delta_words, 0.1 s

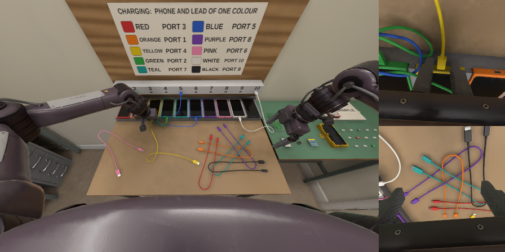R 357 462 283, -25 97 3, -12 0 -99, 110. L -225 588 461, 0 92 39, -100 0 -1, 23. Base. Head 0 55. Camera 639, 0 82 57, 100 0 0

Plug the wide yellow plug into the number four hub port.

R right 0 L up 2 near 2 tipaway 0 B500500500
